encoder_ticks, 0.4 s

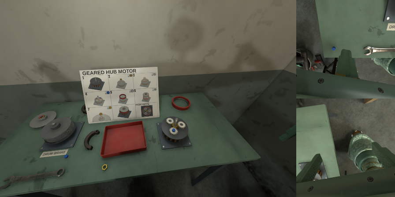R joints 128 85 -91 134 -122 139 -114, 319 -356 233, 0 -1 -100, -92 -38 1, 110. L joints 114 123 -91 102 130 -128 28, 192 649 131, -1 0 -100, 6 -100 0, 0. Torso joints 281. Base. Camera 174 14 486, 76 13 -64, 17 -99 0
3504,3017,1014,3571,659,3626,756,110,3343,3446,1007,3210,3528,592,2368,0,281,0,0,2048

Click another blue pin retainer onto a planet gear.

3508,3017,1016,3571,659,3631,755,110,3375,3472,973,3196,3491,608,2314,30,279,0,0,2048
